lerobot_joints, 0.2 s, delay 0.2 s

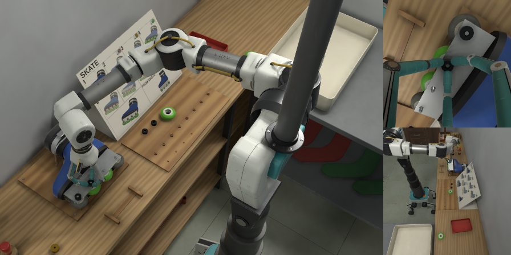R joints 83 2 -102 70 -93 76 -108, 498 150 96, 0 0 -100, 100 -4 0, 16, tips 0 -13 198, 13 6 199, -12 8 199. Torso joints 444. Base. Camera -178 689 1487, 30 -52 -80, -84 -55 4
{"j1.pos": 82.7, "j2.pos": 1.9, "j3.pos": -101.8, "j4.pos": 69.9, "j5.pos": -93.5, "j6.pos": 76.2, "j7.pos": -108.3, "grip.pos": 9, "thumb_x.pos": 0.0, "thumb_y.pos": -13.5, "thumb_z.pos": 198.5, "index_x.pos": 13.4, "index_y.pos": 6.5, "index_z.pos": 198.9, "middle_x.pos": -12.3, "middle_y.pos": 7.9, "middle_z.pos": 199.0, "t1.pos": 443.8, "forward.pos": 0.0, "left.pos": 0.0, "turn_left.pos": 0.0}

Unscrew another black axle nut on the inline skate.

{"j1.pos": 83.0, "j2.pos": 2.0, "j3.pos": -102.2, "j4.pos": 69.9, "j5.pos": -93.0, "j6.pos": 75.8, "j7.pos": -156.6, "grip.pos": 10, "thumb_x.pos": 0.0, "thumb_y.pos": -14.7, "thumb_z.pos": 198.6, "index_x.pos": 14.6, "index_y.pos": 6.8, "index_z.pos": 199.2, "middle_x.pos": -13.6, "middle_y.pos": 8.3, "middle_z.pos": 199.1, "t1.pos": 443.8, "forward.pos": 0.0, "left.pos": 0.0, "turn_left.pos": 0.0}
